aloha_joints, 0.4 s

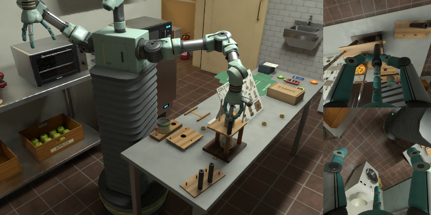R joints -29 134 68 100 -97 136 91, 364 -267 606, 0 0 -100, 0 100 0, 142, tips 0 -82 147, 71 41 147, -71 41 147. L joints 67 116 -82 96 -109 91 -48, 161 685 266, -1 1 -100, 100 0 -1, 18, tips 0 16 146, 15 -8 146, -16 -9 146. Torso joints 485. Base. Camera 1355 809 1001, -79 -33 -51, -38 92 -1
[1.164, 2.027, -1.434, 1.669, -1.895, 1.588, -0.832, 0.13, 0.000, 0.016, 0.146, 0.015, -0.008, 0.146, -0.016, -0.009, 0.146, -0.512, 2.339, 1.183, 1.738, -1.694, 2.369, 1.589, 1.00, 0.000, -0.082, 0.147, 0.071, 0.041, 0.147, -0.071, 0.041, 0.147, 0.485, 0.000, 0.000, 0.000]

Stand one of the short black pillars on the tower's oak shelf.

[1.163, 2.025, -1.434, 1.668, -1.896, 1.587, -0.831, 0.20, 0.000, 0.022, 0.147, 0.019, -0.011, 0.147, -0.020, -0.012, 0.146, -0.512, 2.339, 1.183, 1.737, -1.694, 2.370, 1.589, 1.00, 0.000, -0.082, 0.147, 0.071, 0.041, 0.147, -0.071, 0.041, 0.147, 0.485, 0.000, 0.000, 0.000]
